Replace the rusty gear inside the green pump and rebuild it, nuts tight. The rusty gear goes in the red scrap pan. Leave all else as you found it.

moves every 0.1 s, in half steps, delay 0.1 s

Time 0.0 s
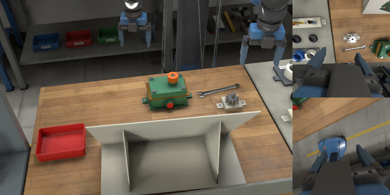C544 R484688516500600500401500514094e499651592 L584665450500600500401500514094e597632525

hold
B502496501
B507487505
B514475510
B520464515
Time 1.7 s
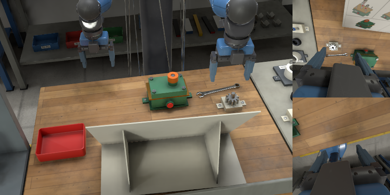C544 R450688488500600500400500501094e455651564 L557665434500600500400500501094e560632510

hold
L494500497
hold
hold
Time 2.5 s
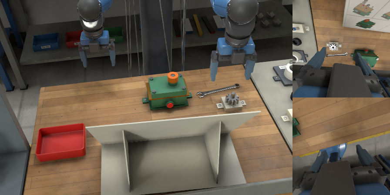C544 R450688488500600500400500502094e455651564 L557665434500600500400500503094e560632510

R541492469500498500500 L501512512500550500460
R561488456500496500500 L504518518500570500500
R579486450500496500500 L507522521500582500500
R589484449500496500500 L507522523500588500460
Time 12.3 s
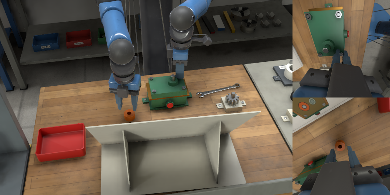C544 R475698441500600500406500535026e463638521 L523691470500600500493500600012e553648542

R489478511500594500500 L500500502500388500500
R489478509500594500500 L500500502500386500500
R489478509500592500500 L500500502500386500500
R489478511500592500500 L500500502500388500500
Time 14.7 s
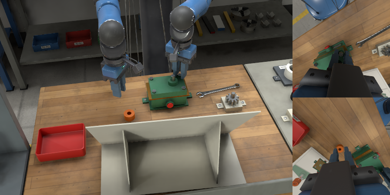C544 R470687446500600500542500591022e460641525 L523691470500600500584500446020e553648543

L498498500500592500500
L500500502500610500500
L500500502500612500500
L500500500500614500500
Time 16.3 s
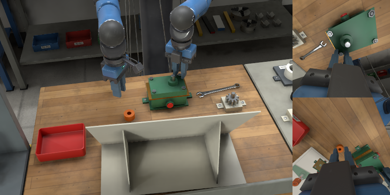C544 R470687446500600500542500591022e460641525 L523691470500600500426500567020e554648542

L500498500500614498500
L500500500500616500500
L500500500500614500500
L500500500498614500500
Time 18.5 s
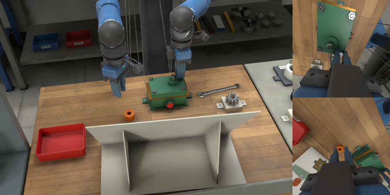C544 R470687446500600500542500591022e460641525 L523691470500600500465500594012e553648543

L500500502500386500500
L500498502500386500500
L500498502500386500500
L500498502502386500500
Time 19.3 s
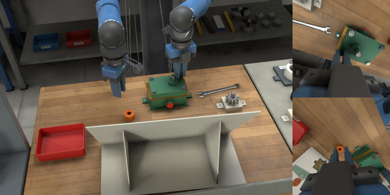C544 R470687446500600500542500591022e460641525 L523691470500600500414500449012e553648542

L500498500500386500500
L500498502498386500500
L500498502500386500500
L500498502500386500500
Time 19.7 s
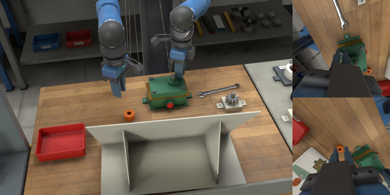C544 R470687446500600500542500591022e460641525 L523691470500600500484500401012e553648542

L500498500500386500500
L500498500500386500500
L500498500500386500500
L500498500500394500510
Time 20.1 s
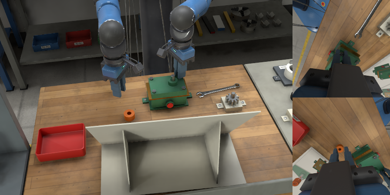C544 R470687446500600500542500591022e460641525 L523691470500600500565500424012e553648542

L500498500500434500508
hold
hold
L500500500500500500500
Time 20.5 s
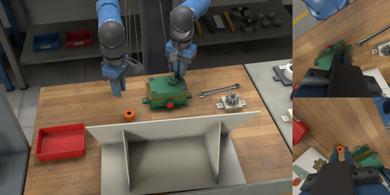C544 R470687446500600500542500591022e460641525 L523691470500600500584500446014e553648542

L500500502
L500500502500508500500
L500500500500548500500
L500500500500592500500
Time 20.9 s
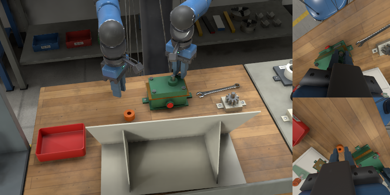C544 R470687446500600500542500591022e460641525 L523691470500600500575500434020e553648542

L500498500500610500500
L500498500500614500500
L500500500498614500500
L500500502500614500500
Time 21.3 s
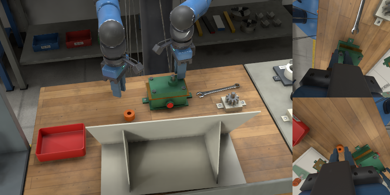C544 R470687446500600500542500591022e460641525 L523691470500600500499500400020e553648542

L500500502500614500500
L500500500500614500500
L500500500500614500500
L500498500500614500500
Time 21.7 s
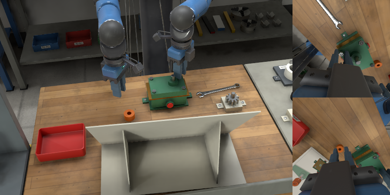C544 R470687446500600500542500591022e460641525 L523691470500600500430500429020e554648542

L500498500500614500500
L500500500500614500500
L500500500500614500500
L500498500500614500500
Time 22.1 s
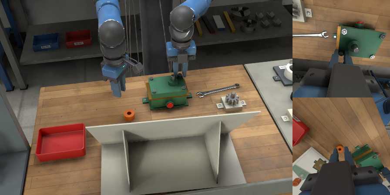C544 R470687446500600500542500591022e460641525 L523691470500600500400500508020e553648542

L500498500500614500500
L500500502500614500500
L500500502500614500500
L500500500500614500500
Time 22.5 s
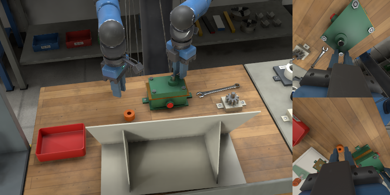C544 R470687446500600500542500591022e460641525 L523691470500600500451500587020e553648542

L500500500500614500500
L500500500500614500500
L500498500498614500500
L500498500498614500500
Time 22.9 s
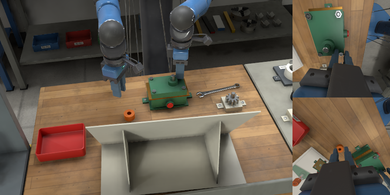C544 R470687446500600500542500591022e460641525 L523691470500600500536500593020e553648542

L500500502500614500500
L500500500500606500480
L500500500500566500500
hold
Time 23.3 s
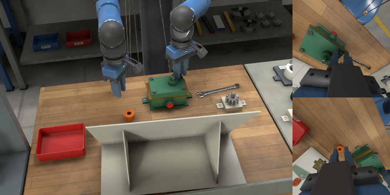C544 R470687446500600500542500591022e460641525 L523691470500600500588500547016e553648542

hold
L500498500500500500500
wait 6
L498496500
hold
hold
L498496500500452500500
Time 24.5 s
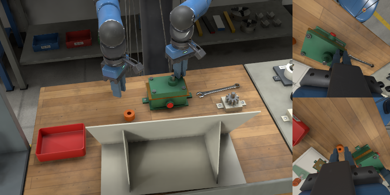C544 R470687446500600500542500591022e460641525 L523691470500600500589500546012e553648542

L498496500500402500500
L500496500500386500500
L500496500500388500500
L498496500500386500500
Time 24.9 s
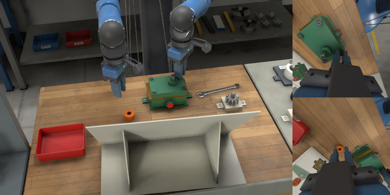C544 R470687446500600500542500591022e460641525 L523691470500600500539500592012e553648542

L498496500500386500500
L498496500500386500500
L498496500500386500500
L498496500500386500500
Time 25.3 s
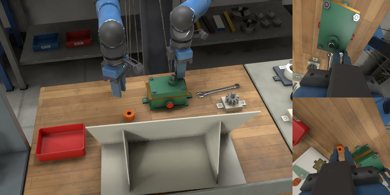C544 R470687446500600500542500591022e460641525 L523691470500600500455500589012e553648542

L498496500500386500500
L498496500500386500500
L498496500500386500500
L498496500500386500500
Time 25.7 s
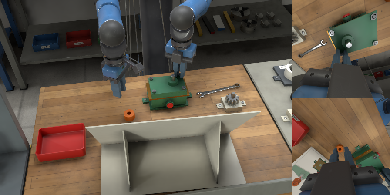C544 R470687446500600500542500591022e460641525 L523691470500600500403500523012e553648542

L498496500500386500500
L498496500500386500500
L498496500500386500500
L498496500500386500500
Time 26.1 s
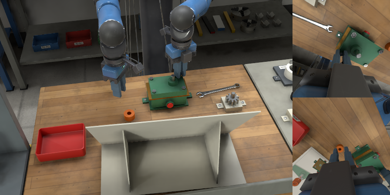C544 R470687446500600500542500591022e460641525 L523691470500600500414500449012e553648542

L498496500500386500500
L498496500500386500500
L498496500500386500500
L498496500500386500500
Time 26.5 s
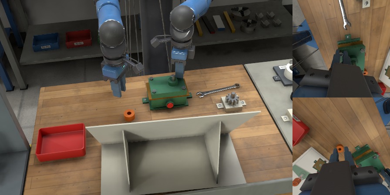C544 R470687446500600500542500591022e460641525 L523690470500600500494500400012e553648542

L498496500500386500500
L498496500498386500500
L498496500498394500510
L498496500500434500508
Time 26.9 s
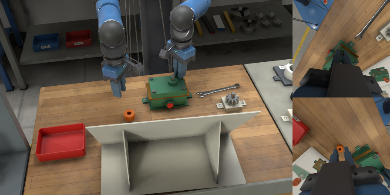C544 R470687446500600500542500591022e460641525 L523690470500600500572500431012e553648542

hold
hold
hold
L500500502500500500500
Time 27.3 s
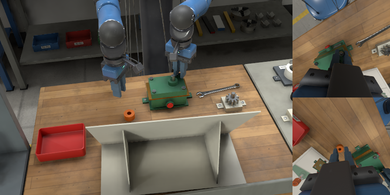C544 R470687446500600500542500591022e460641525 L523690470500600500584500446020e553648542

L502502502500508500500
L502500502500548500500
L500500500500592500500
L500500500500612500500
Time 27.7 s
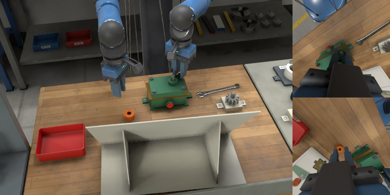C544 R470687446500600500542500591022e460641525 L523690470500600500575500434020e553648542

L500500500500614500500
L500500502500614500500
L500500502500614500500
L500498500500614500500
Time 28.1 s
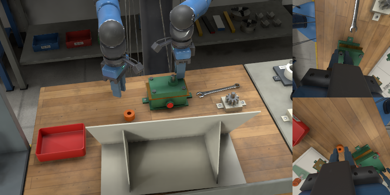C544 R470687446500600500542500591022e460641525 L523690470500600500488500401020e553648542

L500498500500614500500
L500500500500614500500
L500500500500614500500
L500500500500614500500
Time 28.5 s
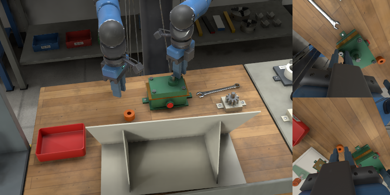C544 R470687446500600500542500591022e460641525 L523690470500600500416500446020e553648542

L500498500500614500500
L500498502500614500500
L500500502500614500500
L500500500500614500500
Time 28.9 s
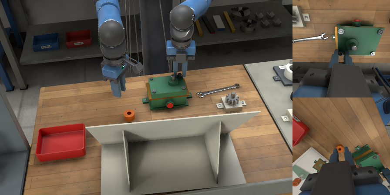C544 R470687446500600500542500591022e460641525 L523690470500600500402500519020e553648542

L500500500500614500500
L500500500500614500500
L500500500500614500500
L500498500498614500500
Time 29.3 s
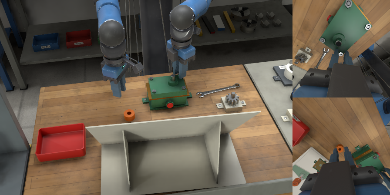C544 R470687446500600500542500591022e460641525 L523690470500600501461499592020e553648542

L500498500498614500500
L500500502500614500500
L500500500500614500500
L500498500500614500500
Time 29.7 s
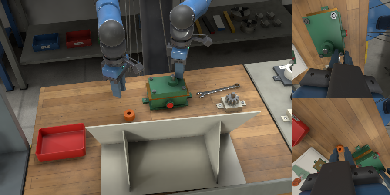C544 R470687446500600500542500591022e460641525 L523690470500600500536500593020e553648542

L500498500500606500480
L500500500500566500500
hold
L500500500498504500500
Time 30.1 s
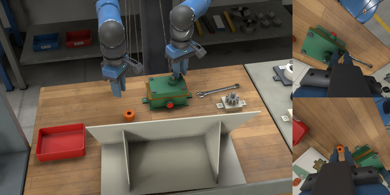C544 R470687446500600500542500591022e460641525 L523690470500600500588500547020e553648542

hold
hold
hold
hold
L498498500500450500500
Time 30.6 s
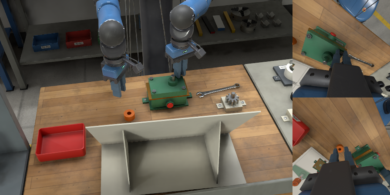C544 R470687446500600500542500591022e460641525 L523690470500600500589500546012e553648542

L498498500500402500500
L500498500500388500500
L500498500500386500500
L500498500500386500500
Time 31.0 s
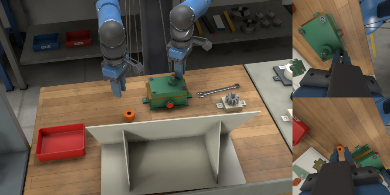C544 R470687446500600500542500591022e460641525 L523690470500600500540500592012e553648542

L498498500500386500500
L498498500500386500500
L498498500500386500500
L498498500500386500500
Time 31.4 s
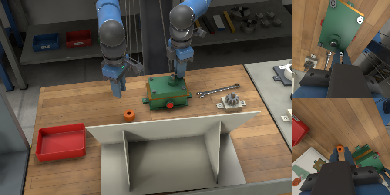C544 R470687446500600500542500591022e460641525 L523690470501600500455500589012e553648542

L498498500500386502500
L498498500500386502500
L498498500500386500500
L498498500500386500500
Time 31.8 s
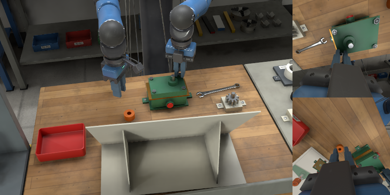C544 R470687446500600500542500591022e460641525 L523690470500600500403500523012e553648542

L498498500500386500500
L498498500500386500500
L498498500498386500500
L498498500498386500500
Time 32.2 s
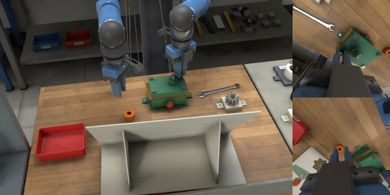C544 R470687446500600500542500591022e460641525 L523690470500600500427500432012e553648542

L498498500500386500500
L498498500500386500500
L498498500500386500500
L498498500498386500500
